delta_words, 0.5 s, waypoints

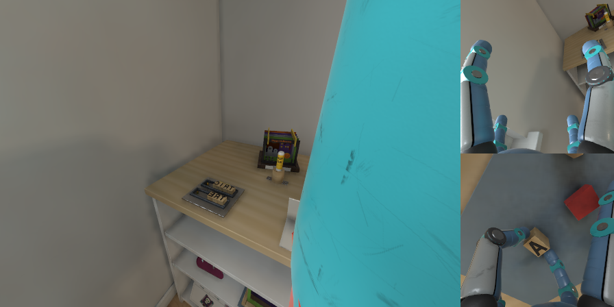R 454 348 399, 0 100 -1, 50 1 87, 30, tips 0 -21 124, 92 0 112, 0 22 124, -92 0 112. L -436 -34 -169, 17 7 98, 98 -11 -16, 126, tips 0 73 123, 73 0 123, 0 -73 123, -73 0 123. Base. Head -59 25. Camera 376, 0 42 91, 100 0 0

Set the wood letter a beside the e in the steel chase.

R up 2 close 21t500507498i503500498m500491497r497500498 L right 0 B500500500
